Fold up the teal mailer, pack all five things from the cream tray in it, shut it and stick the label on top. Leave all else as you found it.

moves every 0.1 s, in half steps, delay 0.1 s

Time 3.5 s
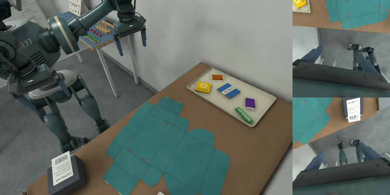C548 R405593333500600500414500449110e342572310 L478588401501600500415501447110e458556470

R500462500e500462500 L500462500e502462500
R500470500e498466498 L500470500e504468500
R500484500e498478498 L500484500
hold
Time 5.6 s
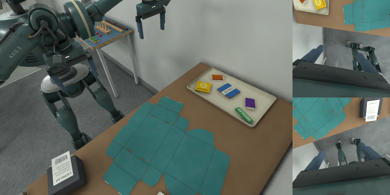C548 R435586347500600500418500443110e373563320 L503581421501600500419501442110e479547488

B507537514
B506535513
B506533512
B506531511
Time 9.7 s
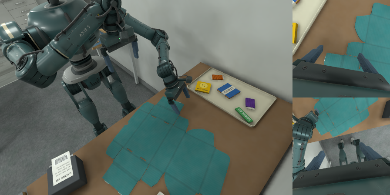C548 R471586368500600500423500436110e412563337 L535653365541588476446503416110e510607454

hold
R511508491502500496494e493494493 L500504500500500500460
R524518480507498493481e485490486 L500510500500500500460
R538532462509498489500e476486479 L500514500500500500460
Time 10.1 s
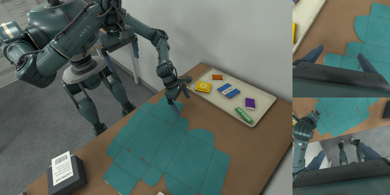C548 R472587368501600500423501436106e412562336 L535654366541588476446502416109e510607454

R548542447512498483479e471488475 L500512500500500500460
R554552431510496479500e472508475 L500506500500500500460
R555560419508496477477 L500500500500500500460
R552566409505496476500 L500500500500500500460
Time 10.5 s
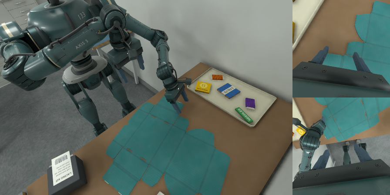C548 R482595357512599508425514435076e406561332 L535656366541588476446503416073e510608454

R545570402498498478476 L500500500500500500460
R533574395492498477500 L500500500500500500460
R524578390490496479477 L500500500500500500460
R514582385486496482500 L500500500500500500463
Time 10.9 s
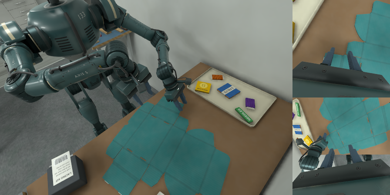C548 R491610337527596508430525433043e402571328 L535656366541588476446502416037e510608454

R504584384482496484477e475538487
R491588380477494488500e471534487
R479590379475494491481
R467592380473494493500
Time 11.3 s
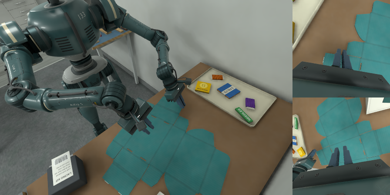C548 R491628312538593498436524427011e397579326 L535656366541588476446502416001e510608455

R458592385470492497500
R451586394470492501500
R451574410474492503500
R459554433479492504500
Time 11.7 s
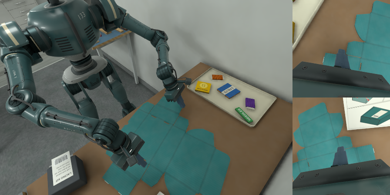C548 R483647288540590481441510420000e392588325 L535656366541588476446502416000e510608455

R470536457486494502500
R484518478492498501500
R493506493
hold
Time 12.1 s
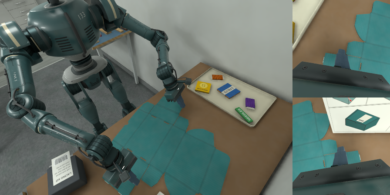C548 R476655277539588473444500417000e389591325 L535656366541588476446503416000e510608455

hold
R503538494 L506532499498500500500
R505572490 L511564495
R503578494 L508572497
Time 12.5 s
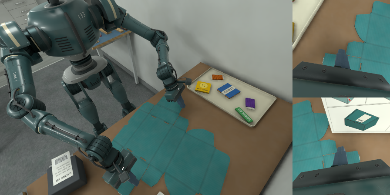C548 R476658277539588473444499417000e390593326 L536658365542587475446502416000e509609455

R500558498 L502554498498500500500
R498532500 L498528502
R500512502498500500500 L498510502
hold
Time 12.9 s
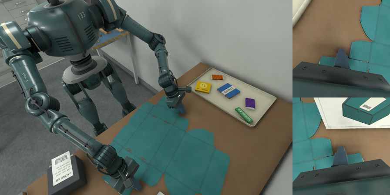C548 R476670276539588473444499417000e397598332 L537669365542587474446501416000e507613454

hold
R493508505500498500500 L485510510502498502500
R485508512500496500500e466500476 L468510521502494502500
R474508519502492500500 L444510534502492502500
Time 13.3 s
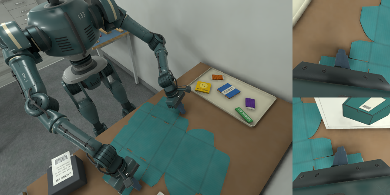C548 R476670276540587472444499417000e395598331 L537669365543587474446501416000e507613454

R465508524504490502500 L431510543502490504500
R457508528502492502500 L427510545504492504500
R448510531502494502500 L427510541e495508528
R436510535502500502500 L438510534504502502500
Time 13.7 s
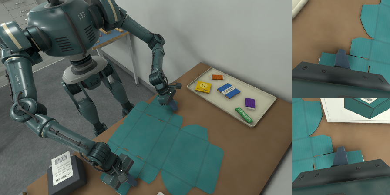C548 R470670280542587474449499414000e384598325 L525669372544586476452500412000e505616461

R430510539502508502500 L453510525504508504500
R427510543502514502500 L468510519503514506500
R427510545502518502500 L478510514504518504500
R428510549502520502500e432500493 L485510508504520504500
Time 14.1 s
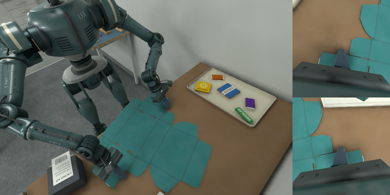C548 R458670287541587472446499416000e367598321 L517669377544586473447500415000e505616466

R428510551504522502500e438500497 L489510505504522504500
R432510553502522500500e443504502 L494510501504522502500
R436510554502522502500 L496510500504522502500
R438510558504522502500 L496510500504522502500
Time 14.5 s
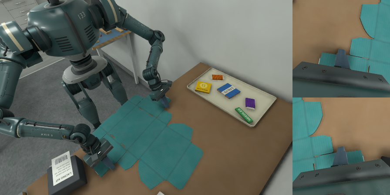C548 R445670297537587466433499425000e354598320 L516669377539586468435501424000e507614469

R442510558504520502500 L494510503502520502500
R450510551504514504500 L489510513502514502500
R464510538 L482510520
R477510524 L482510520
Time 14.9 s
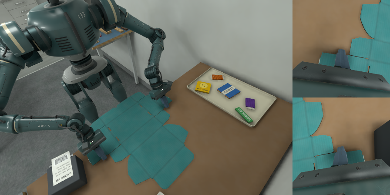C548 R433670308532587461424499435000e345600322 L515669377534587463425501434000e508612472

hold
hold
hold
R497480512504496504500 L489478507504504500500
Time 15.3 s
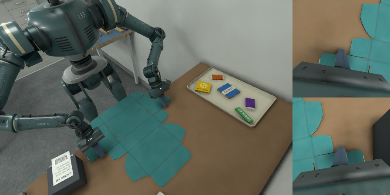C548 R432670310532587461424499435000e344600322 L514669379534587463425501434000e508612473

R504454517504486504514 L481448510506510497514
R528454523501466506511 L467440509507528487512
R542482537501450510518e530476485 L446464512512544479522
R550498541501442510500e539484488 L434484513515552475500
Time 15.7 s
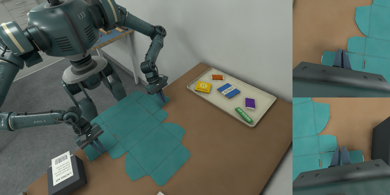C548 R434663313533588467432498426011e344597321 L510661380534587463419507442007e510609474

R550502543501440510516e541488490 L430494515515554473520
R548502543501438510500 L430498515515554473500e503496490
R548502543501438510510 L432500513515554473531
R546504543501440510500 L432500513515554473500
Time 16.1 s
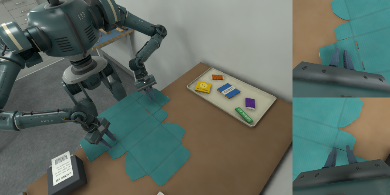C548 R445664322537591484471495404030e354594318 L495659383535584459407529479019e511608473

R546504543501440512509 L430500515515554473525
R546502541501438510500 L430498515515554475500
R544504543501438510510 L430500513515554475517
R544504543501440510500 L428500512515554473500
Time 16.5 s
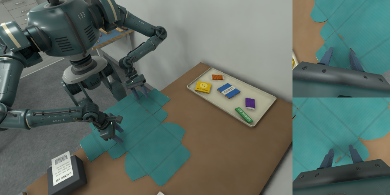C548 R455664331533594501516495401048e366592318 L481658386534582454414547520053e510609469

R544502541499442510507 L430498513513552475508e496508461
R538502536499446508500 L440498512512546477500
R529502527501458506500 L453500511510536483500
R516500516502476504500 L471500505505522490500
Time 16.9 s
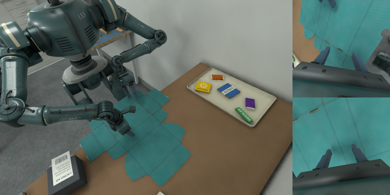C548 R464665340522597513556499417064e381592322 L466658389532581450438557554070e509611462

hold
L498502500
hold
hold
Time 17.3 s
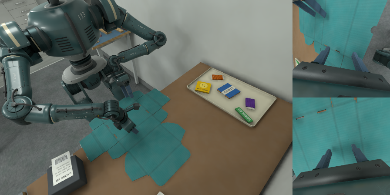C548 R467665342519597517564501424064e385592323 L463658390530581449447559561070e508612460

hold
B496500500
B484500501
B472500502
B468500502
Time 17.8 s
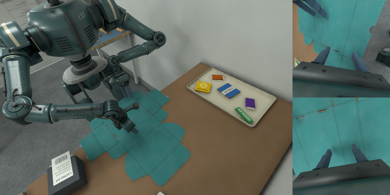C548 R464665344519597517564501423064e381592328 L460659393530581450446558561070e504612465

L500498502 B476500502
hold
hold
hold
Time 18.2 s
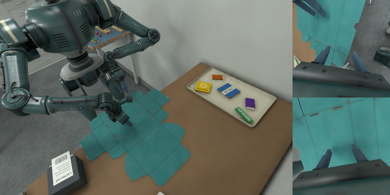C548 R459665352519597516565500424064e377592333 L455658400531581449446559560070e500612470

hold
hold
hold
R498516502 L498532498
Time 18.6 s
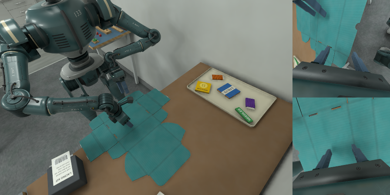C548 R459665351519597517565500424064e378592332 L455658399531581450446558561070e500612470

R495532506 L499560492500502500500
R495538508 L512554479
R497530506 L526524467
R498520504 L523486470
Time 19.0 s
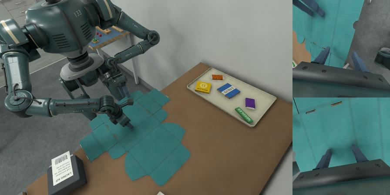C548 R459670352519597516565500424064e378595333 L456667397531581449447559561070e499614470

L516456480
R498520504500500502500 L520442478
L525444471500500502500
R495520506 L530450461504500504500e520464478
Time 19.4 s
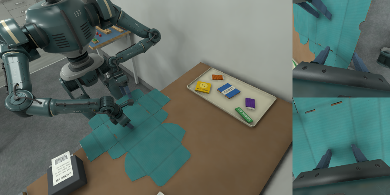C548 R459670352520597516564500423063e378595333 L460661393530582450446557562071e501611468

L537462454507498509500
L543480450514498516500
L546494449522500522500
L546506449527500527500
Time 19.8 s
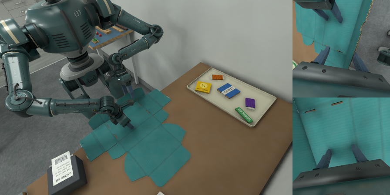C548 R459670352520597516564500423063e378595333 L466654386523587457442548566071e505603464

L543518452529500527500
L538528460529500527500
L529530471526500523486
L504510498509500509500
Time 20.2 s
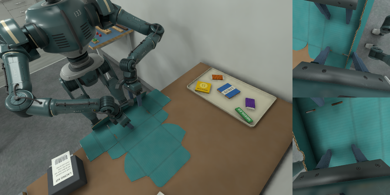C548 R459670352520597516564500423063e378595333 L473657376503597478435519574070e505599456

L479488524491500493472
L466482541484500484500
L461490544484500484477
L463506542485500490500
